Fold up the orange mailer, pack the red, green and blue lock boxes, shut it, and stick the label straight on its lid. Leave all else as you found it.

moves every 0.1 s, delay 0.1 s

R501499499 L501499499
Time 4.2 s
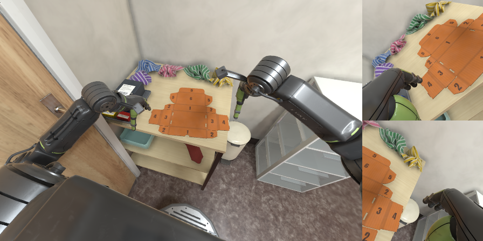C551 R551589346500600500535500594096t515488623i521606624m504606625r487607622l472604602e599566276 L456608345501600499465500406096t515512623i521394624m504394625r487393622l472396602e390595286

B504500506
B512500521
L500499500 B522500538
R501501502 B528500548
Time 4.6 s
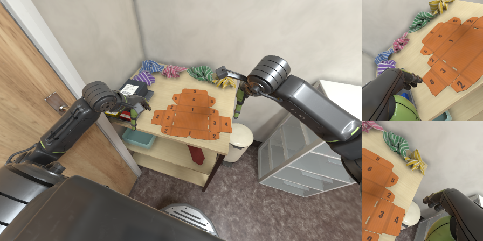C551 R551589346500600501535499594096t515488623i521606624m504606625r487607622l472604602e599566278 L457608346501600500465500406096t515512623i521394624m504394625r487393622l472396602e391595288

B529500548
B523500538
B512500520
hold
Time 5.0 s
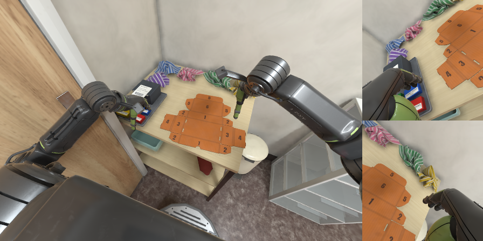C552 R550590345500600499535501594096t515488623i521606624m504606625r487607622l472604602e598566274 L456608344501600499465499406096t515512623i521394624m504394625r487393622l472396602e389595283

hold
hold
hold
hold
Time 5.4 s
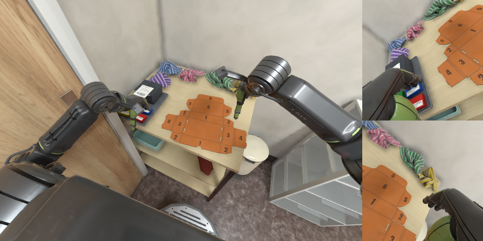C551 R551589346500600501535499594096t515488623i521606624m504606625r487607622l472604602e599566277 L456608345501600500465500406096t515512623i521394624m504394625r487393622l472396602e391595287

hold
hold
hold
hold
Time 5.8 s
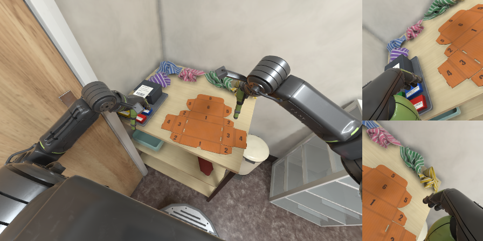C551 R551589346500600500535500594096t515488623i521606624m504606625r487607622l472604602e599566276 L456608345501600499465500406096t515512623i521394624m504394625r487393622l472396602e390595285

hold
R501503499e500503500 L501502500e500503501
R501510499e500511500 L501510500e500511501
R500518499e499519500 L500518499e500519500
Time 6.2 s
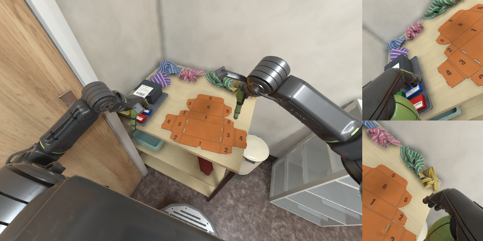C551 R551590346500600500535500594096t515488623i521606624m504606625r487607622l472604602e599566276 L456608345501600499465500406096t515512623i521394624m504394625r487393622l472396602e390595286

R500522499e499522500 L500522498e500523499
R500520499e500521500 L501520498e500522500
R501516499e500519501 L501516498e500520502
R501509499e500512501 L501508499e500512502
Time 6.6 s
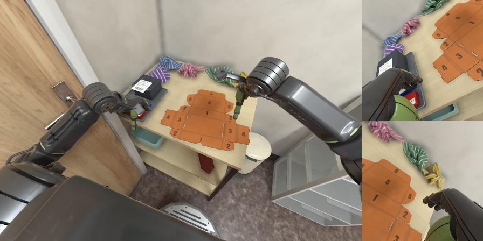C551 R551590346500600500535500594096t515488623i521606624m504606625r487607622l472604602e599566276 L456608345501600499465500406096t515512623i521394624m504394625r487393622l472396602e390595286

hold
hold
hold
hold
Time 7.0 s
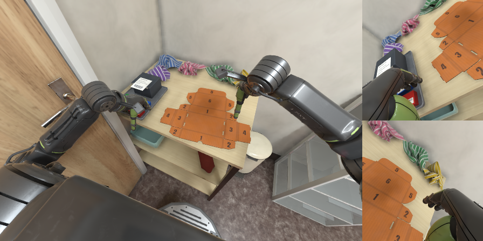C551 R551590346500600500535500594096t515488623i521606624m504606625r487607622l472604602e599566276 L456608345501600499465500406096t515512623i521394624m504394625r487393622l472396602e390595286

hold
L500499499
R499500499500499501500
R495502499500498503500
R491504499499498505500
R488505500499497507500e499503500
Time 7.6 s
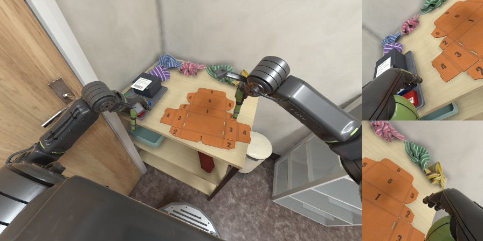C551 R549590346497600500534501594096t515488623i521606624m504606625r487607622l472604602e599567276 L456608345501600499465500406096t515512623i521394624m504394625r487393622l472396602e390595286

R484507500499495509500e500503499
R481508500499494511500e499505499
R477508500498494513500e498507499
R473508499498494516500e498507499
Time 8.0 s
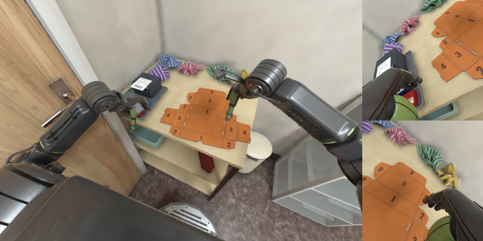C551 R541594346483598497526508596096t515488623i521606624m504606625r487607622l472604602e598569276 L456608345501600499465500406096t515512623i521394624m504394625r487393622l472396602e390595286

R471507499499494518500e498509498
R469505498498495520500e498511497
R466502498498495523500e497512497
R465499498498496525500e497512497
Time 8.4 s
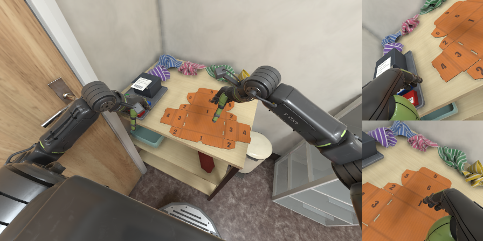C551 R526597346457590491514516598096t515488623i521606624m504606625r487607622l472604602e597574275 L456608345501600499465500406096t515512623i521394624m504394625r487393622l472396602e390595286

R465495498498497527500e497513496
R467490500498499529500e497513496
R470486502498501531500e497514495
R475482504497503533500e496515494
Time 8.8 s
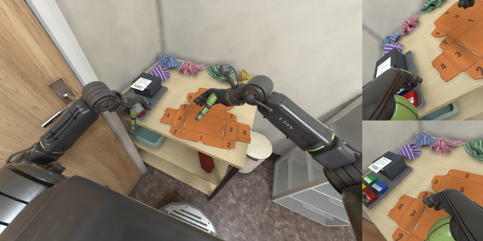C551 R509593346424564487502522597096t515488623i521606624m504606625r487607622l472604602e596579273 L456608345501600499465500406096t515512623i521394624m504394625r487393622l472396602e391595286

R480477508496506535500e496515494
R487475513495509536500e495516494
R494475516492511539500e494517494
R502474519487514542500e493517493
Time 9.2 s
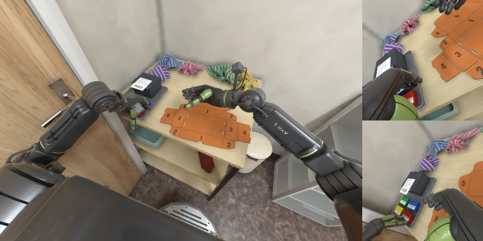C551 R501582351401516493498529596096t515488623i521606624m504606625r487607622l472604602e593586271 L456608345501600499465500406096t515512623i521394624m504394625r487393622l472396602e391595286

R507477522479516546500e490517494
R510482522473514548500e488515497
R512490522467511549500e488513499
R512497522463508549500
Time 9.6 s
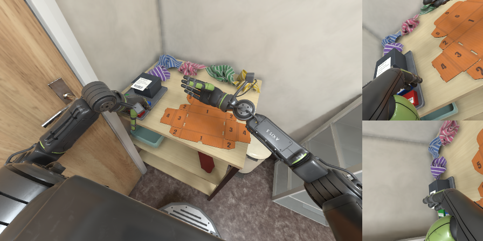C551 R504571363416450521487556582096t515488623i521606624m504606625r487607622l472604602e589592269 L456608345501600499465500406096t515512623i521394624m504394625r487393622l472396602e390595286

R513505522462507548500
R513514521461507548500
R512525519460507548500
R510536516458508548500e485508501
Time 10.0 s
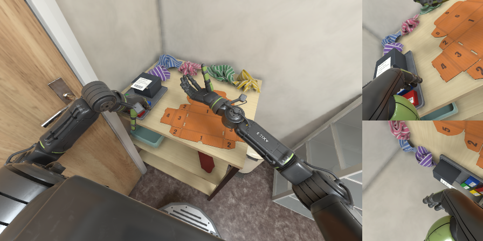C551 R512574374468431565445569547096t515488623i521606624m504606625r487607622l472604602e583596270 L456608345501600499465500406096t515512623i521394624m504394625r487393622l472396602e391595286

R507545512458509546500e486508501
R503549506459509543500e487505502
R502551502460511539500e489503503
R505548501462513533500
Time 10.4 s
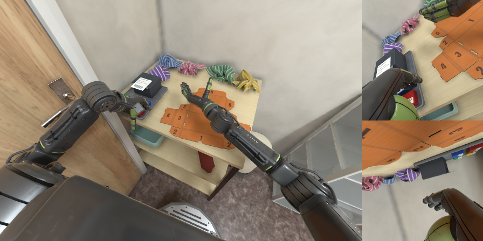C551 R516597381515479597410538521096t515488623i521606624m504606625r487607622l472604602e578599270 L456608345501600499465500406096t515512623i521394624m504394625r487393622l472396602e391595286

R510543501466514526500
R517534502469514521500
R522527502471514516500
R524520501473513513500
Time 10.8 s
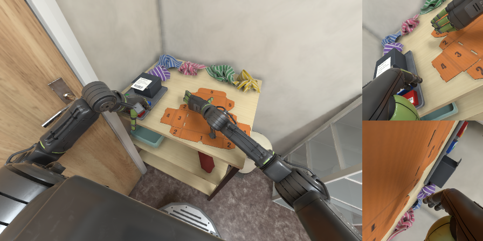C551 R523617381532537587405514529096t515488623i521606624m504606625r487607622l472604602e576595274 L457608345501600499465500406096t515512623i521394624m504394625r487393622l472396602e391595286

R521514498475511512500
R518511495476510512500
R513507492477509511500
R511506489477507510500
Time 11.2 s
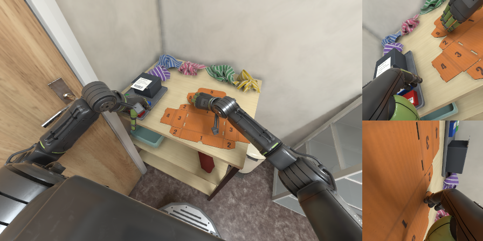C551 R531624380534571561409509540096t515488623i518609623m504606625r487607622l472604602e577589279 L456608345501600499465500406096t515512623i521394624m504394625r487393622l472396602e391595286

R507504487479506510500i503495502
R505502486480505510500i504493503e500487508
R502500486481503509500e500486508
R500496486483502508500i505492503e499487508
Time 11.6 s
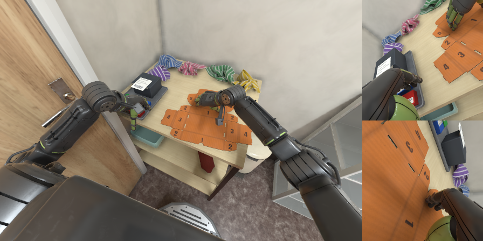C551 R532625374524591534411506546096t515488623i517609623m504606625r487607622l472604602e577583282 L457608345501600499465500406096t515512623i521394624m504394625r487393622l472396602e391595286

R498493487485501508500i505493503e498489506
R497490488487500508500i505495502e498489506
R496488490489500508500i502500500e499490505
R496489491491500507500i499503499e499492504
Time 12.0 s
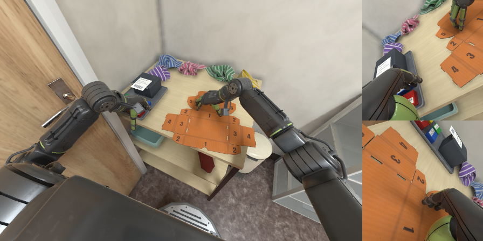C551 R531622368512598514411504545096t515488623i523602626m504606625r487607622l472604602e577579284 L456608345501600499465500406096t515512623i521394624m504394625r487393622l472396602e391595286

R497489492492500506500i498504499e499492503
R498490493494500505500
R498491494495500505500
R499493496496500504500
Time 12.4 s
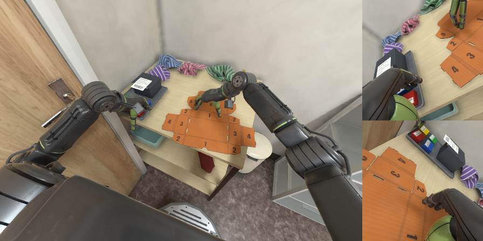C551 R529618364503600503411501545096t515488623i522604625m504606625r487607622l472604602e577577285 L456608345501600499465500406096t515512623i521394624m504394625r487393622l472396602e391595286

R500496497
hold
hold
hold
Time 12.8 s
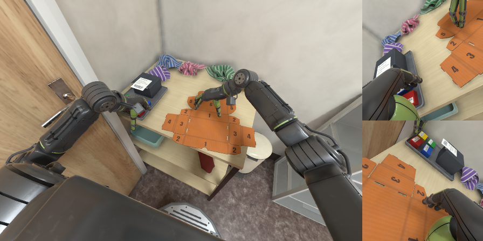C551 R528617364500600500411500545096t515488623i522604625m504606625r487607622l472604602e577577285 L456608345501600499465500406096t515512623i521394624m504394625r487393622l472396602e391595286

hold
hold
R501498498
hold
R501498498
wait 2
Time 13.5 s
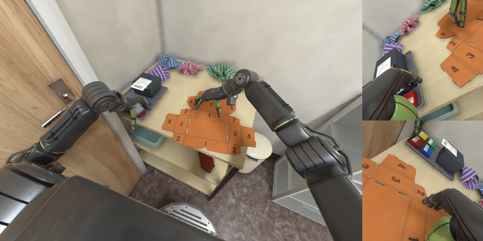C551 R528617363500600500411500545096t515488623i522604625m504606625r487607622l472604602e577577285 L456608345501600499465500406096t515512623i521394624m504394625r487393622l472396602e391595286

Ri500503499
Rt500496499i500508497m500503499r500501500
Rt497488494i500516492m500510495r500506497l500503498
Rt500481488i499517489m500514491r500511494l500507495
Rt501481486i499517487m500519485r500519487l498515488
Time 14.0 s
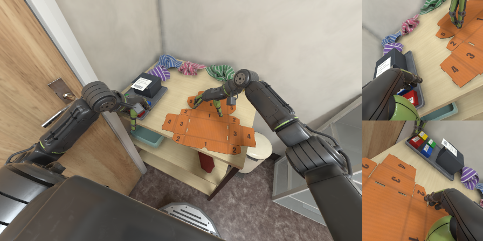C551 R528617363500600500411500545096t513476617i521618619m504615620r487613619l472607601e577577285 L456608345501600499465500406096t515512623i521394624m504394625r487393622l472396602e391595286

Rt503488489i500512488r500514489l498516486
Rt501494494m500509492
Rt498498498r500506494
Rt499499499l499504495
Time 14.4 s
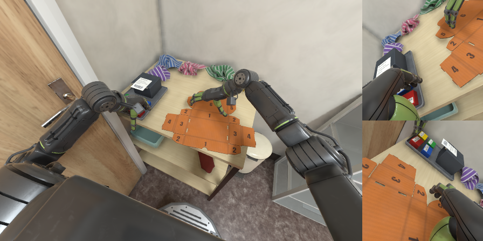C551 R528617363500600500411500545096t515464607i521630607m504630608r487627607l470622587e577577285 L456608345501600499465500406096t515512623i521394624m504394625r487393622l472396602e391595286

hold
Li499500500m500510500r500504501
Li497500500m500534493r500524499l501512505
Li495500500m501554471r501557481l505543504
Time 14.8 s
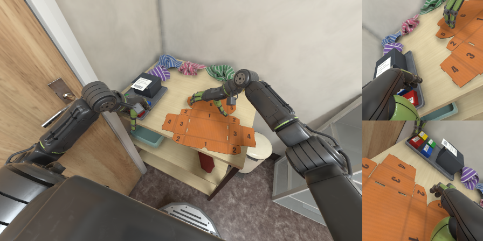C551 R528617363500600500411500545096t515464606i521630607m504630608r487631604l469624584e577577285 L456608345501600499465500406095t515512623i520394624m504409624r487402623l472399604e391595286

Li495500500m502548457r502558455l507562480
Lm502525463r502536452l505548456
Lm501507481r501510469l502520459
Lm500502493r501501490l500502478
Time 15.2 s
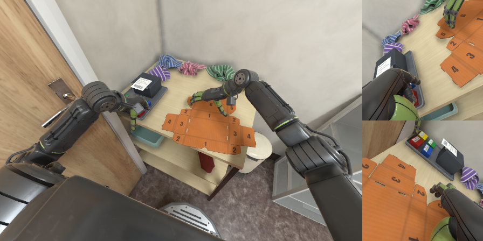C551 R528617363500600500411500545096t515464606i521630607m504630608r487631604l469625584e577577285 L456608345501600499465500406072t515512623i515395624m506456580r489460573l478462568e391595286

Lm500500495l501500495
Lm500500496r500500498l501500498
Lr500500495l500499497
Lr500500498l500500498
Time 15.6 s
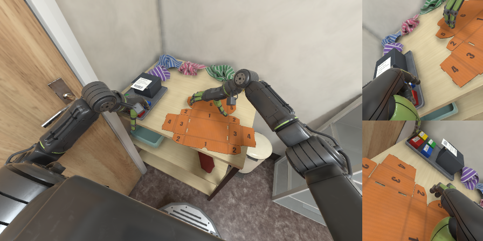C551 R528617363500600500411500545096t515464606i521630607m504630608r487631604l469625584e577577285 L456608345501600499465500406072t515512623i515395624m506456575r490460569l479462561e391595286

R501502497 Lr500500498l500500499
R502506494500499500500 Ll500500499
R503510491500498500500
R503513489500498500500
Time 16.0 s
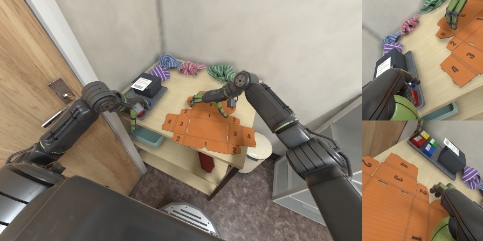C551 R529620361500600500410500544096t515463606i521630607m504630608r487631604l469625584e579579284 L456608345501600499465500406072t515512623i515395624m506456575r490460567l478461560e391595286

R504515488500498500500
R504515488500498500500
R503512490500498500500
R502508492500498500500
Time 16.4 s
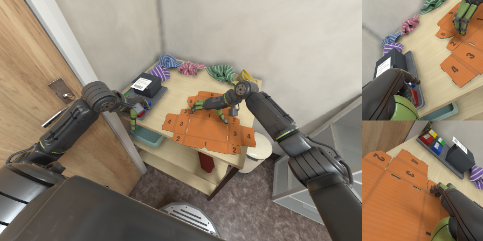C551 R530626357500600500409500541096t515463606i521630607m504630608r487631604l469625584e581583280 L456608345501600499465500406072t515512623i515395624m506456575r490460567l478461559e391595286

R502507495
R501507498
R501507499
R500506499
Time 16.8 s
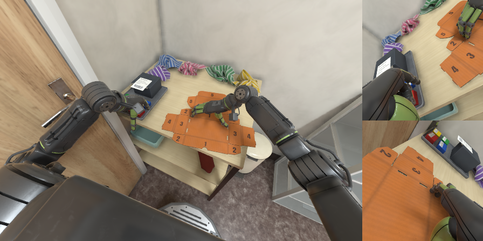C551 R531629356500600500408500540096t515463606i521630607m504630607r487631604l469625584e581585280 L456608345501600499465500406072t515512623i515395624m506456575r490460567l478461559e391595286

R500505498m500500501
hold
hold
Rm500499502
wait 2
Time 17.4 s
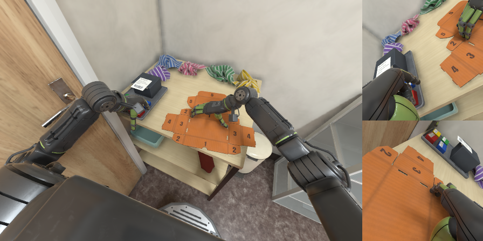C551 R530630357499600501408499540096t515463606i521630607m504631607r487631604l469625584e581585280 L456608345501600499465500406072t515512623i515395624m506456575r490460567l478461559e390595286

R503504492499504499500t500501500m500498502 L510499502502499500500t500497501i500506501
R505504484499508499500e518506486 L520499505504497499500t500488501i500517498
R509503474499513499500t502501501m501496503 L529500506506496499500i500516497
R511503468499516499500 L535500505507495499500t500489500i500515488
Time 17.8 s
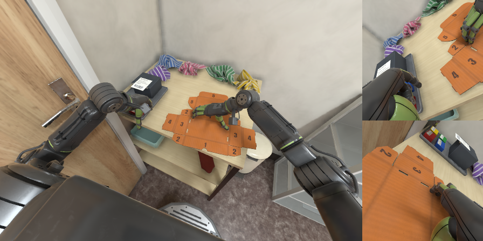C551 R532630351499600501414499550096t514463605i521630607m504634607r487631604l469625584e588588273 L464608347502600504468505405053t515502625i515411623m506456575r490460567l478461559e397598290

R510502469499514499500m501494504 L538501503508495499500t500491496i501512485
R507502475499511500500 L538502502509494499500t500489489i500505491
R504503486499507500500t502501501m500494504 L537503500509494498500t501488483i501503494
Rt502501501m500494503 L537503497510493498500t500494489
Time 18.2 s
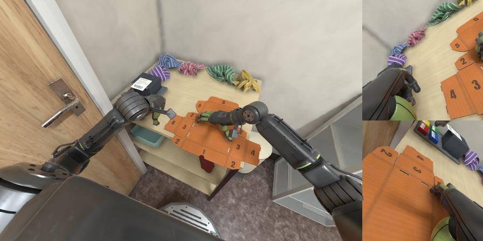C551 R534630342499600501423499564096t514464606i521630607m504632608r487631604l469625584e595591265 L480609349503598517477518404034t516488614i516421609m506456575r490460567l478461559e411606296

Rt503501501m500494503 L536504493511493498500t500496493
Rm500493503 L534504489512493498500t499499500i500502500m500500499r500499499
L531505485511493498500t500494499i501506499m500500497r500500497l501499498
R501503497 L528506482509495499500t500498499i500502500m500500499r500500499l501500500
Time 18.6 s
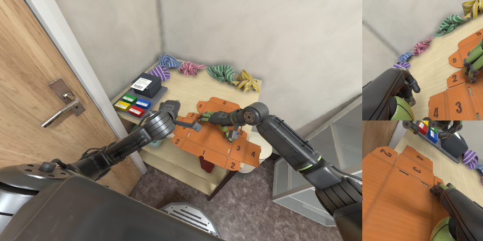C551 R534630342499600501423499564096t515463606i521630607m505631608r487631604l469625584e595591265 L495611345504594534488534407027t515483609i516425607m506456573r490460565l479461559e425614294

L524509476507497499500t501500498i500498500m500500501r500500501
Rm499493503 L519511471506499500500t500502499i499496501l500500501e511510485
L513514466505500500500e504509483
L507514465504500500500
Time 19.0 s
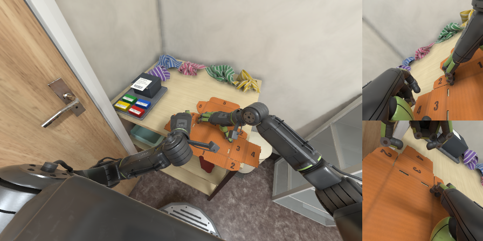C551 R534630342499600501423498564096t516463606i521630607m504630608r487631604l469625584e595591265 L504615333504590543491543410028t516483607i516423608m506456574r490460566l479461559e431619287

L503515464503500500500
Rt501501501 L501514465502501500500e496510464
L500512471502501500500e495508467
L499508479
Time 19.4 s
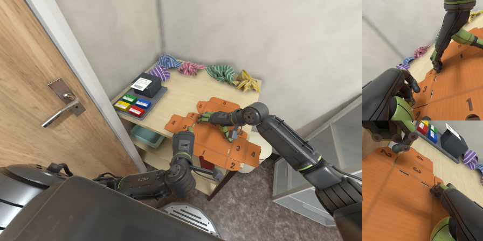C551 R534630342499600501423498564096t516464606i521630607m504630608r487631604l469625584e595591265 L505621319505589546491546412028t516483607i516423608m506456574r490460566l479461559e430623275

L499504490501500500500
hold
Rm500495503
hold
R501502498 L500500500
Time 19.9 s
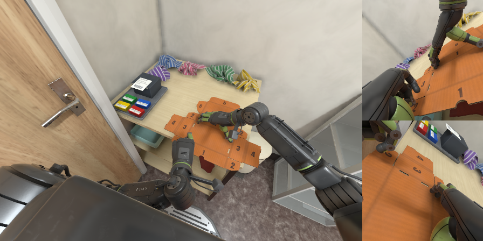C551 R534630342499600501423498564096t515463606i521630607m504630608r487631604l469625584e595591265 L504622316505588547491547412028t516483607i516423608m506456574r490460566l479461559e429623273

R501498499 L501504499
R501493499m501496503 L501508499501499500500
R500490500499499499500t500501501m501497503 L501511499502499500500
R501489503499497500500t499500500m500502500 L501513500
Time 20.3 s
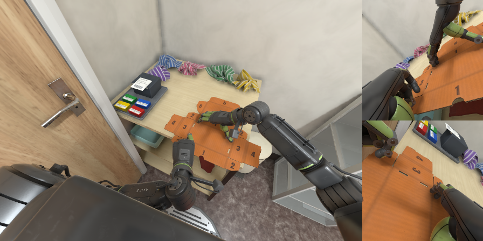C551 R535628342500600500423500563096t516464607i521630607m504626611r487631604l469625584e595590266 L505626316504588548492548413028t516483607i516423608m506456574r490460566l479461559e428623271

R504493511500494500500t499499499m500504497 L501513502502500500500
R507497518500492500500t499499499 L502512503
R508499522500490500500m500502498 L503510505501499499500
R508500521500490500500 L503507508500499499500
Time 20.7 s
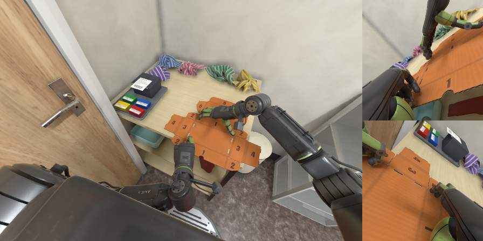C551 R537626349500600500416500554096t515464606i521630607m504630608r487631604l469625584e592586271 L506631318504587550493550414028t516483607i516423608m506456574r490460566l479461559e427623271

R505503512501494500500 L505503510
R502507503501497500500 L506501511e505499510
R501511500 L505500510
R500512500 L504499509
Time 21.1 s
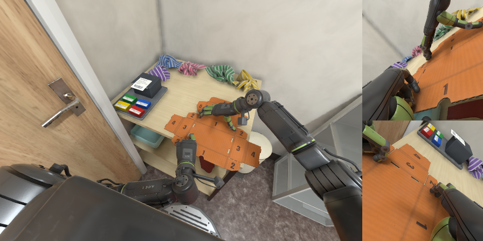C551 R539629352500600500412500548096t515464606i521630607m504630608r487631604l469625584e589586274 L508632323504586550493550414028t516483607i516423607m506456574r490460566l479461559e429623274

R499508499 L503494505
R499506498499500499500 L501487502
L500482501499500500500
Rm499499502 L501478502498500500500
